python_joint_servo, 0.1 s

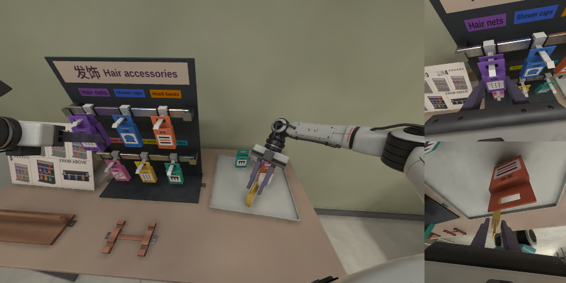R joints 80 58 -100 75 -52 86 -114, 409 -285 90, -37 53 -76, -82 -57 0, 33. L joints 80 62 -67 108 -111 59 27, 614 239 313, 71 -28 -65, -37 -93 0, 57. Torso joints 358. Base. Head -18 38. Camera 153 -27 580, 75 -24 -62, -31 -95 0
right.servo_j([1.392, 1.005, -1.739, 1.317, -0.916, 1.494, -1.998])
right.gripper.move(0.033)
left.servo_j([1.399, 1.074, -1.170, 1.884, -1.935, 1.037, 0.469])
left.gripper.move(0.057)
torso.move(0.358)
base.move(0.000, 0.000, 0.000)
head.move(-0.314, 0.664)

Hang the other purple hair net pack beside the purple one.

right.servo_j([1.373, 0.999, -1.740, 1.306, -0.921, 1.478, -2.011])
left.servo_j([1.393, 1.058, -1.174, 1.865, -1.948, 1.027, 0.468])
left.gripper.move(0.053)
